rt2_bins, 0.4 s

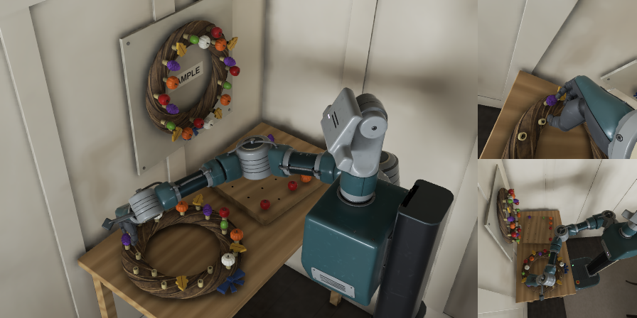R 654 111 108, 3 0 -100, 94 -35 3, 25, tips 15 19 124, 15 74 125, 7 44 74, -10 41 65, -21 39 60. Base. Camera -247 903 1317, 43 -65 -62, -83 -56 0

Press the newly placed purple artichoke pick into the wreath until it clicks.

0 127 128 118 128 128 128 189 128 128 128 128 128 128 128 128 128 128 127 128 128 128 128 128 128 128
